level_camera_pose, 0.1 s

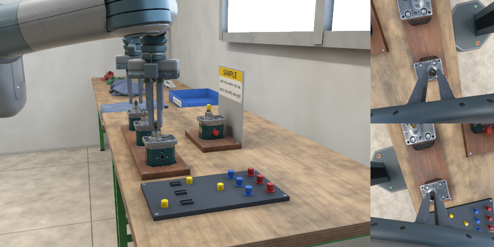R -83 231 939, 0 100 0, 99 0 -13, 12. L -187 240 1305, 0 100 1, -97 0 -22, 25. Base. Camera 368, 0 25 97, 100 1 0
R479558485500600500599500487012 L453560576500600501403500478025 B500500500

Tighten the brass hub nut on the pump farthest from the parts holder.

R479560485500600500599501487000 L453560576500600501402500518000
